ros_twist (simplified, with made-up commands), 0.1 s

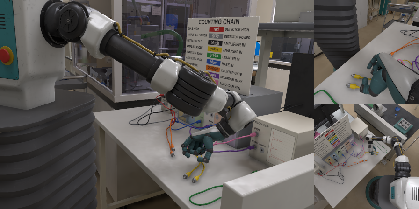R 213 -463 845, -52 17 -84, 35 94 -3, 16, tips 17 25 106, 17 69 108, 7 43 74, -10 41 66, -21 39 59. Base. Camera -589 -635 1266, 90 34 -27, 37 -93 3

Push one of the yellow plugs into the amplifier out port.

twist: {linear: {x: -0.020, y: -0.022, z: -0.016}, angular: {x: 0.05, y: -0.04, z: 0.01}}
gripper: {position: 0.017}
thumb: {thumb_x: 0.000, thumb_y: 0.000, thumb_z: 0.000}
index: {index_x: 0.000, index_y: 0.000, index_z: 0.000}
middle: {middle_x: 0.000, middle_y: 0.000, middle_z: 0.000}
ring: {ring_x: 0.000, ring_y: 0.000, ring_z: 0.000}
little: {little_x: 0.000, little_y: 0.000, little_z: 0.000}
cmd_vel: {linear: {x: 0.000, y: 0.000}, angular: {z: 0.00}}
